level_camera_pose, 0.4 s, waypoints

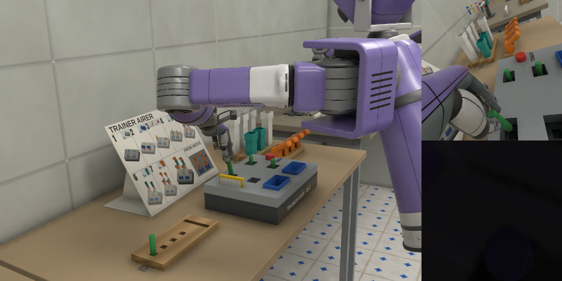R 347 321 1496, 0 100 0, -60 0 -80, 62, tips 15 8 125, 24 85 126, 6 85 126, -10 40 66. L 35 416 1275, 19 98 4, -16 7 -98, 4, tips 15 -38 124, 24 -60 125, 6 -55 125, -10 -43 56. Base. Camera 563, -1 27 96, 100 4 0
R587580624500600500440500420062t500500500i500500500m500500500r500500500 L509604569519598504484507402004t500500500i500500500m500500500r500500500 B500500500

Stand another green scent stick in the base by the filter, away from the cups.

R587580624500600500440500420063r500500499 L509605569519598504484508402000t502486495i499509497m500505497
